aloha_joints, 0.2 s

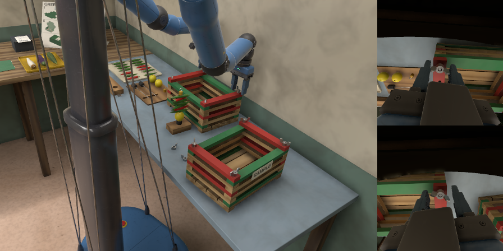R joints -11 28 66 0 -94 18, 594 -111 170, 0 0 -100, -11 -99 0, 50. L joints -6 43 41 0 -83 -15, 662 151 171, 0 0 -100, -37 -93 0, 40. Torso joints 845. Base. Camera -612 -785 843, 66 52 -55, 65 -76 7
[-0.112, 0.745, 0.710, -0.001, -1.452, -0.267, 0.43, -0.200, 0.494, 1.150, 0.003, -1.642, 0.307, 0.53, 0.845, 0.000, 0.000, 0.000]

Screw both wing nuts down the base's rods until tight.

[-0.112, 0.746, 0.710, -0.002, -1.453, -0.511, 0.33, -0.200, 0.493, 1.152, 0.003, -1.643, 0.313, 0.10, 0.845, 0.000, 0.000, 0.000]
